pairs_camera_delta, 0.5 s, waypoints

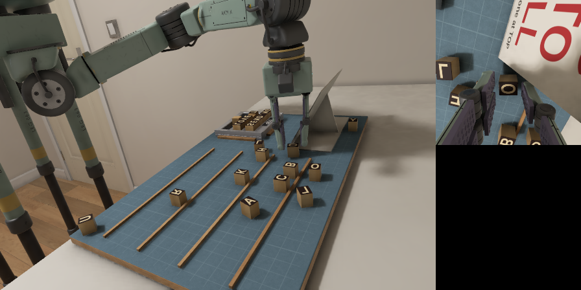R 148 -16 579, 17 90 39, 95 -5 -30, 30. Base. Camera 295, -16 -91 -39

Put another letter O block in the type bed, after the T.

position x=+0 y=+3 z=+1 rotation rx=-0.1 ry=-0.4 rz=-0.2 grip=-17
